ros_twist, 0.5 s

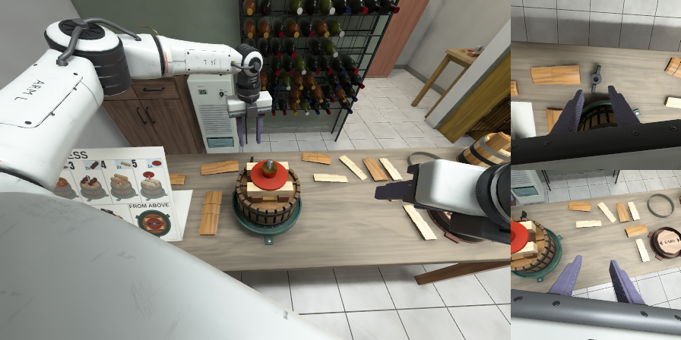R 412 -135 291, 53 8 -85, 14 -99 0, 56. L 580 261 151, 0 0 -100, 63 -77 0, 50. Base. Camera 140 33 576, 58 27 -76, 43 -91 0

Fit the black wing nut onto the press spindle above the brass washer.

right_twist: {linear: {x: 0.000, y: 0.000, z: 0.000}, angular: {x: 0.00, y: 0.00, z: 0.00}}
right_gripper: {position: 0.056}
left_twist: {linear: {x: 0.001, y: 0.000, z: -0.123}, angular: {x: 0.00, y: 0.00, z: 0.00}}
left_gripper: {position: 0.050}
cmd_vel: {linear: {x: 0.000, y: 0.000}, angular: {z: 0.000}}
